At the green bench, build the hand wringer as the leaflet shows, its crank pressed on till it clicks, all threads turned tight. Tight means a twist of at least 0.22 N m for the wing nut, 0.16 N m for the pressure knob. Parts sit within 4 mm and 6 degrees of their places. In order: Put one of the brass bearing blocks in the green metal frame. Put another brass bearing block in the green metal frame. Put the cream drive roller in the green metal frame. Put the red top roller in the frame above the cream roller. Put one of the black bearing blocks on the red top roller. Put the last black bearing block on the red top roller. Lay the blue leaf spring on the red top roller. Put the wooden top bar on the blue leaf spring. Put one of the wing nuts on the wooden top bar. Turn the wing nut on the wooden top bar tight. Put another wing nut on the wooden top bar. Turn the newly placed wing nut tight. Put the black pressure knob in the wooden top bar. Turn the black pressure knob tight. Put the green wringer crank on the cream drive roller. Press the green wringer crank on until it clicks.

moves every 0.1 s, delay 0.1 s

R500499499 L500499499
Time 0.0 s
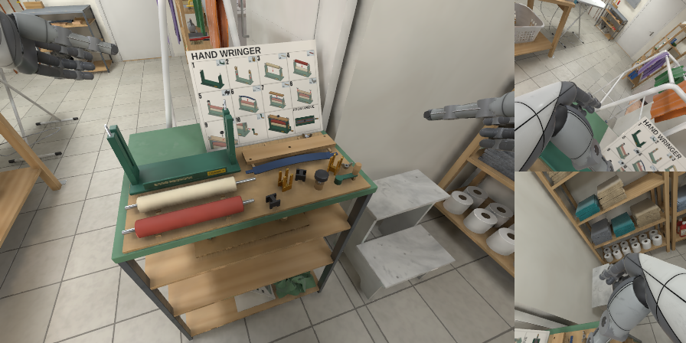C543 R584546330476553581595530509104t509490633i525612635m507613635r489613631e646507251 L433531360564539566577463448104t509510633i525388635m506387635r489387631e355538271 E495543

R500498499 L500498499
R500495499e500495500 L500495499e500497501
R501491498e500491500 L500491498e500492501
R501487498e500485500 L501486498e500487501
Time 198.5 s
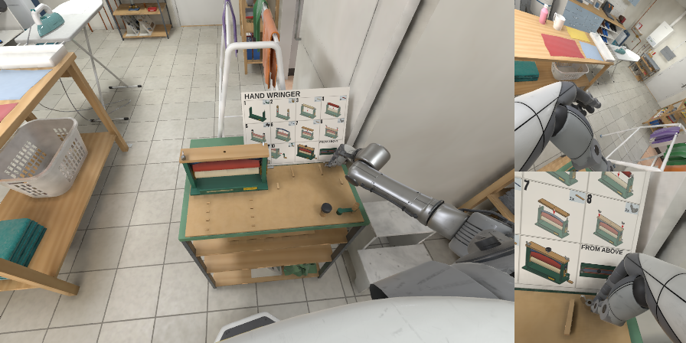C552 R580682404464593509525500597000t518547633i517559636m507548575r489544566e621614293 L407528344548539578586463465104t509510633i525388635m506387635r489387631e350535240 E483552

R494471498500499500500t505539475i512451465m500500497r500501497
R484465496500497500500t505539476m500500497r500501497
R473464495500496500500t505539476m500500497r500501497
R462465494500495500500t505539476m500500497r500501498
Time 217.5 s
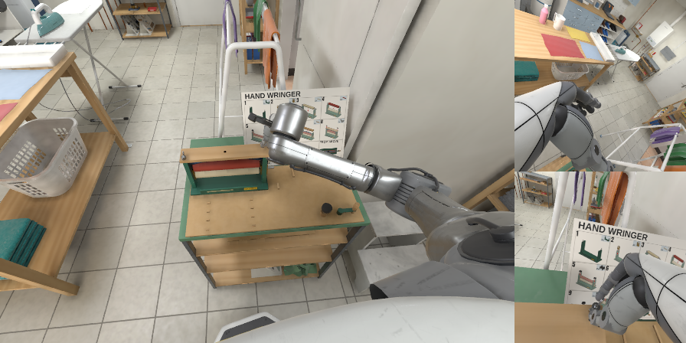C552 R510637393467594510529500596008t516533634i517567636m506548580r489543572e595612320 L407528344548539578586463465104t509510633i525388635m506387635r489387631e351535240 E483552

Ri499501500
R501498499500494498500
R501496500499482495500
R500493501499467492500i499501500
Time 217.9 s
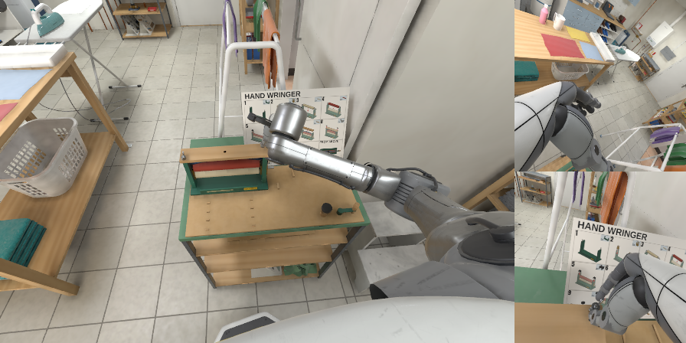C552 R510637393468594509526500596008t516533634i517567635m506548580r489543572e595612321 L407528343548539578586463465104t509510633i525388635m506387635r489387631e351535240 E483552

R499491502500452489500e526455521
R498490501503442487500i500501500e525445524
R498490500506439487500
R498490499508439488500
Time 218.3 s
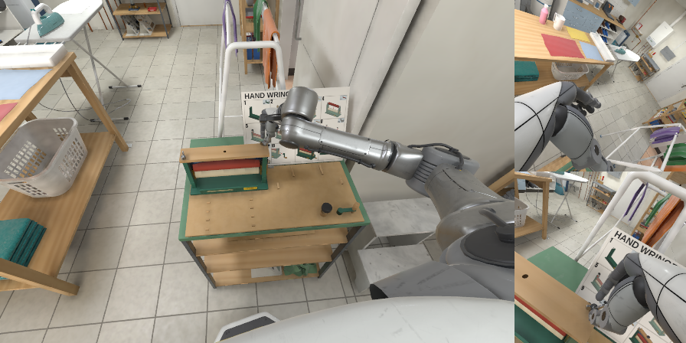C552 R509635393483598494467500594008t516533634i517567635m506548580r489543572e604596328 L407528344548539578586463465104t509510633i525388635m506387635r489387631e350535240 E483552

R499491498510439490500
R500493497513439493500
R501495497514439497500
R502497497514440500500
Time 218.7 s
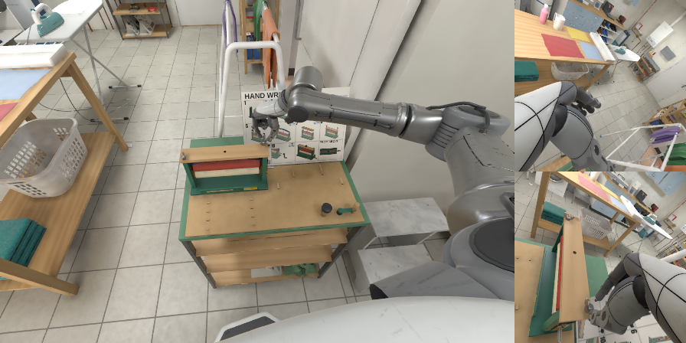C552 R510633393502600503407501536008t516533634i517567635m506548580r489543572e607577336 L407528343548539578586463465104t509510633i525388635m506387635r489387631e351535240 E483552

R502498497514440502500
R502499497513441505500
R503499498511440508500
R504499499510439510500
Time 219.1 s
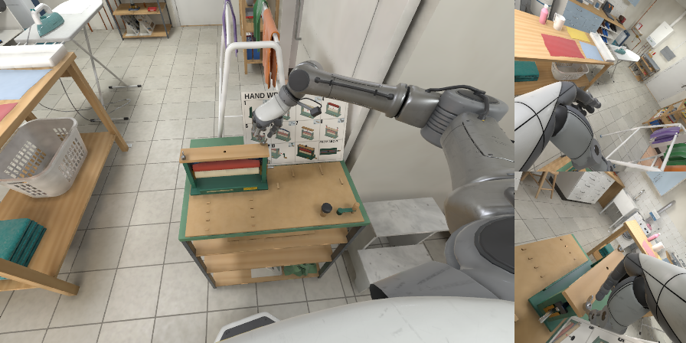C552 R510632393486596522416500446008t516533634i517567635m506548580r489543572e600574340 L407528343548539578586463466104t509510633i525388635m506387635r489387631e351535240 E483552

R504500500508439512500
R503502501505444512500
R501506501502456510500
R500509500500476505500
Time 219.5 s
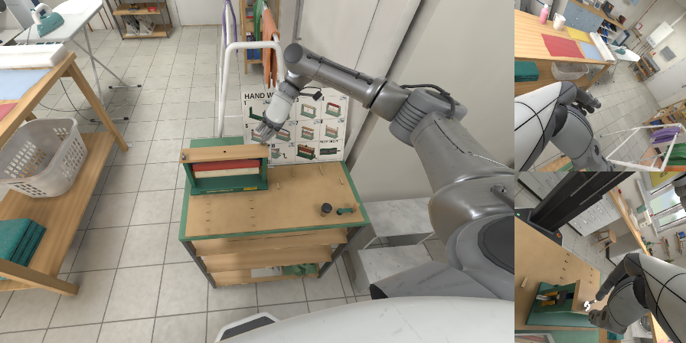C552 R511633393455589509481500402008t516533634i517567635m506548580r489543572e583577346 L407528343548539578586463466104t509510633i525388635m506387635r489387631e351535240 E483552

R499512497500502499500
R499510496499527493500e521503493
R500505495497546488500e537500488
R499499496494556487500
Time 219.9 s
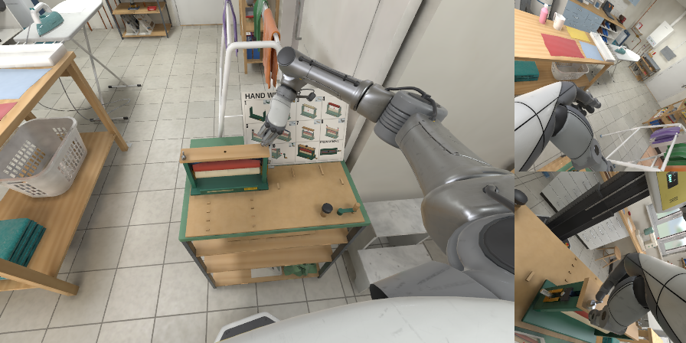C552 R510637392457590509478500402008t516533634i517568635m506548580r489543572e586578345 L407528343548539578586463465104t509510633i525388635m506387635r489387631e351535239 E483552

R497498497491560489500
R495498498489561492500
R495498500488560495500i499499500
R497498501487559498500
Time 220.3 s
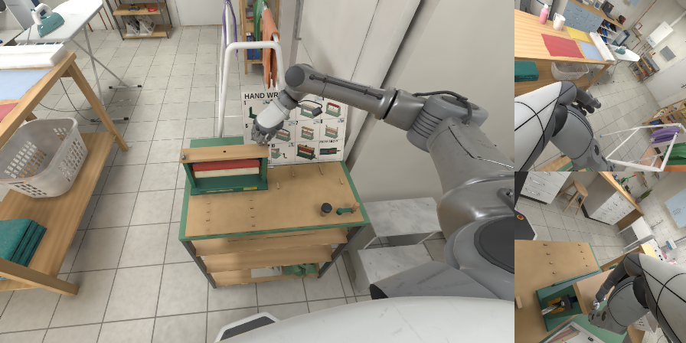C552 R510637393492598520409501459009t516532634i517568635m506548580r489543572e602576339 L407528343548539578586463465104t509510633i525388635m506387635r489387631e350535240 E483552

R499498501486558501500t500501500i499499500
R500499502487558503500
R501500502487559506500
R502500501488561509500
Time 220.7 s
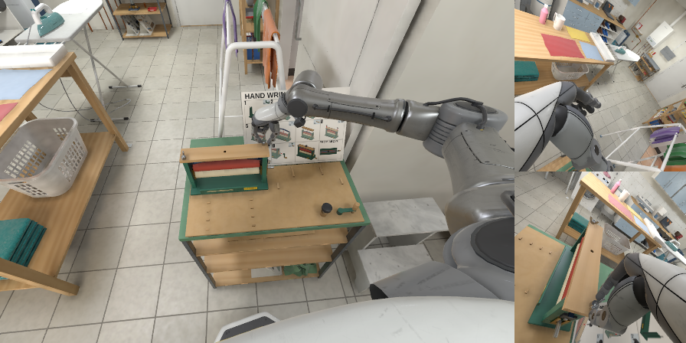C552 R510637393502600504404501529008t516533634i516568636m506547580r489543572e606578336 L407528344548539578586463465104t509510633i525388635m506387635r489387631e351535240 E483552

R503500500490561511500
R504501499493561512500
R505501498495561514500
R504501497498558514500
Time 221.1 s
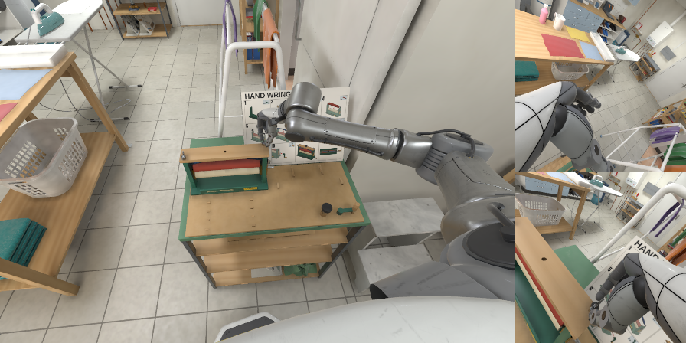C552 R510637393481598494469500595008t516533634i516567636m506547580r489543572e604599326 L407528343548539578586463465104t509510633i525388635m506387635r489387631e351535240 E483552

R503501496500547511500
R502501496501533507500e476527491
R502501497501517503500
hold
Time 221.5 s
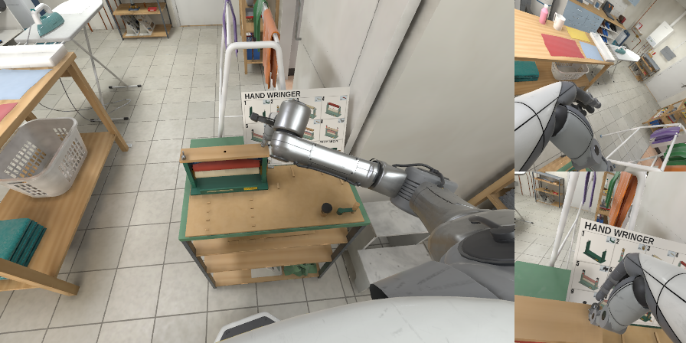C552 R510637393467594509527500596008t516533634i516568636m506547580r489543572e596611321 L407528344548539578586463465104t509510633i525388635m506387635r489387631e351535240 E483552

R501501499500501500500
hold
hold
R501497500499488496500
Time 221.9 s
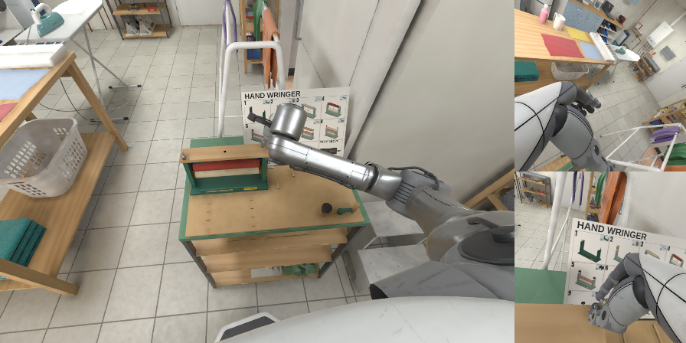C552 R510637393467594510529500596008t516533634i516567636m506547580r489543572e595612321 L407528343548539578586463465104t509510633i525388635m506387635r489387631e351535240 E483552

R500494501499474493500
R499491502500458490500
R499491501501447487500e525449522
R499490501504441486500
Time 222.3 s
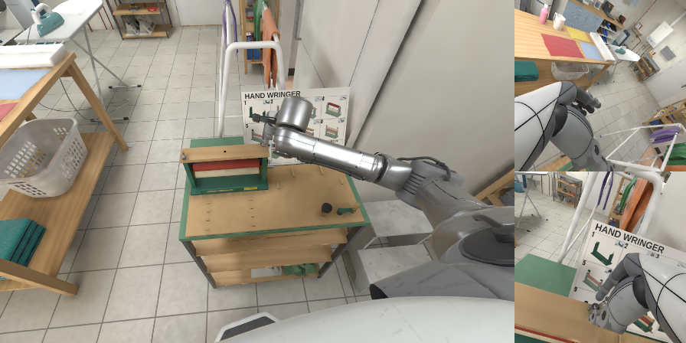C552 R510636393477597497487500599008t516534634i516567636m506547580r489543572e603598327 L407528344548539578586463465104t509510633i525388635m506387635r489387631e351535240 E483552

R499489500507439487500
R498490498509439490500
R499491498511439492500
R500494497513440495500
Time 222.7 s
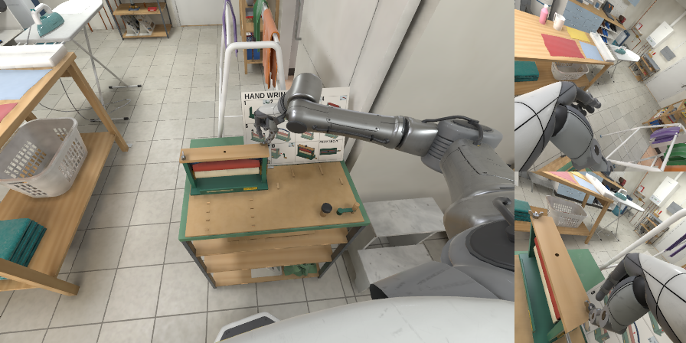C552 R509634393498600496423501564008t516534634i516567636m506547580r489543572e607582333 L407528343548539578586463466104t509510633i525388635m506387635r489387631e350535240 E483552

R501496497514441498500
R502498497514441501500
R502498497513441503500
R503498497512441506500
